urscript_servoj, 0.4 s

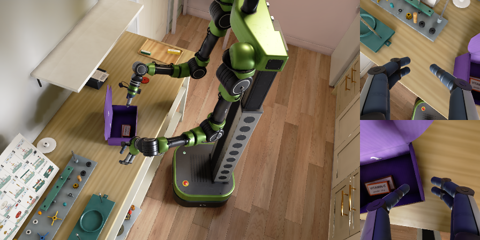R joints -13 8 97 33 -78 105, 566 -64 978, 25 -3 -97, -13 -99 0, 44, tips 0 -30 145, 12 30 146, -12 31 146. L joints 24 0 104 48 -83 66, 568 329 1002, 58 10 -81, 18 -98 0, 39, tips 0 29 145, 12 -28 146, -12 -28 146. Torso joints 771. Base. Camera 420 1127 2434, -9 -59 -80, -100 3 9
servoj([-0.2189, 0.1329, 1.6871, 0.5829, -1.3578, 1.8358]) # right
rq_move(166) # right
set_thumb([0.000, -0.030, 0.145]) # right
set_index([0.012, 0.030, 0.146]) # right
set_middle([-0.012, 0.031, 0.146]) # right
servoj([0.4223, -0.0041, 1.8184, 0.8333, -1.4463, 1.1439]) # left
rq_move(175) # left
set_thumb([0.000, 0.029, 0.145]) # left
set_index([0.012, -0.028, 0.146]) # left
set_middle([-0.012, -0.028, 0.146]) # left
set_torso([0.771])
set_base([0.000, 0.000, 0.0000])

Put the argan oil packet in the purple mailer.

servoj([0.0383, -0.0315, 1.8720, 0.6457, -1.4187, 1.6114]) # right
set_thumb([0.000, -0.031, 0.146]) # right
set_middle([-0.012, 0.030, 0.146]) # right
servoj([0.4219, -0.0044, 1.8189, 0.8324, -1.4459, 1.1444]) # left
rq_move(176) # left
set_thumb([0.000, 0.028, 0.146]) # left
set_middle([-0.012, -0.027, 0.146]) # left
